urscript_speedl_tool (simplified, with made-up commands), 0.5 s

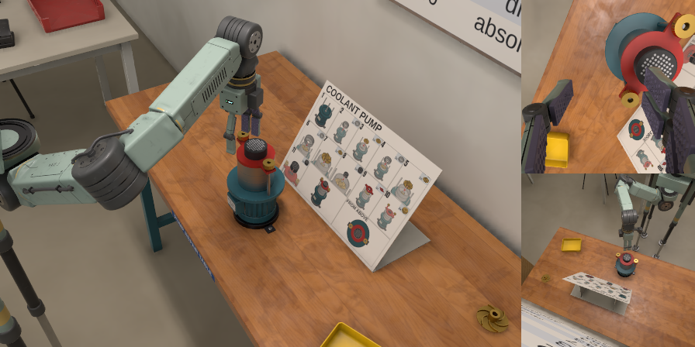R -43 754 931, -1 100 0, 50 1 87, 71. Base. Camera 1809, 0 68 73, 100 0 0

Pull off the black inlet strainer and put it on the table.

speedl(in_tool([0.033, 0.134, -0.008, -0.01, 0.00, 0.98]), a=5)
rq_move(107)
set_base([0.000, 0.000, 0.000])
